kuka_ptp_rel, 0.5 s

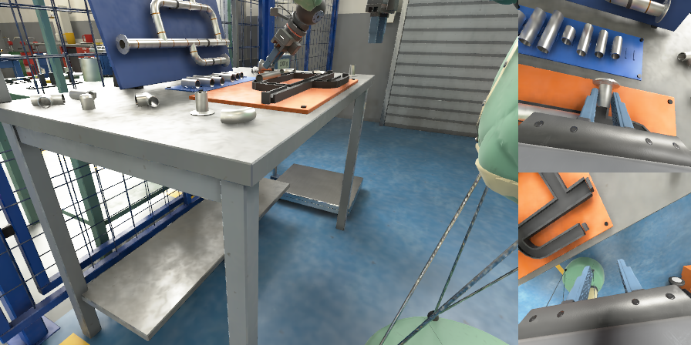R joints 136 86 -123 133 -80 97 52, 503 -449 942, 0 0 -100, -9 -100 0, 46. L joints 118 -8 -122 91 78 -66 113, 786 -267 862, 63 11 -77, 17 -99 0, 24. Torso joints 504. Camera 182 568 943, 55 -72 -43, -79 -61 1

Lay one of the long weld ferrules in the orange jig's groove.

L: PTP_REL {A1 -1.08, A2 -0.35, A3 -0.64, A4 -0.10, A5 -1.57, A6 0.22, A7 1.24}
L: GRIP(0.0)
